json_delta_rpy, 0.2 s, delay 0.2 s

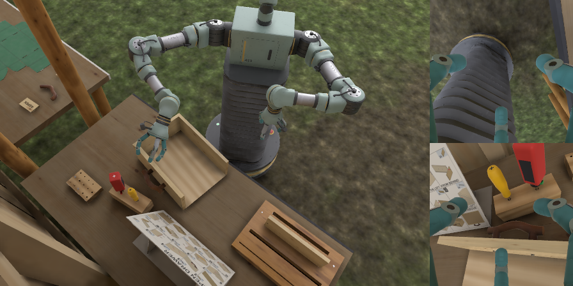R 645 -401 994, 81 -24 -54, -59 -39 -71, 85, tips 0 -52 147, 43 25 147, -43 25 147. L 398 92 964, 1 -1 -100, 92 -40 1, 90, tips 0 53 147, 46 -27 146, -46 -26 147. Base. Camera 1222 -48 2141, -51 -7 -86, -16 99 2

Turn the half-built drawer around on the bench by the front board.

{"right": {"position": {"x": -8.9, "y": -10.0, "z": -9.1}, "rotation": {"roll": 6.1, "pitch": 6.0, "yaw": -8.0}, "grip": 0.64}}
